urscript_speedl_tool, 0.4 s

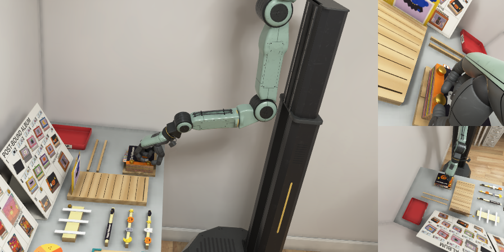R -55 1020 1585, -2 100 1, -97 -2 24, 13, tips 22 34 129, 24 79 130, 8 53 88, -14 49 78. Base. Camera 1071, 6 46 89, 99 -12 0

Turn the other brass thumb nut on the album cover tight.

speedl(in_tool([0.001, 0.004, -0.001, 0.00, 0.03, -0.73]), a=5)
rq_move(227)
set_thumb([0.000, 0.000, 0.000])
set_index([0.000, 0.000, 0.000])
set_middle([0.000, 0.000, 0.000])
set_ring([0.000, -0.001, 0.003])
set_base([0.000, 0.000, 0.000])
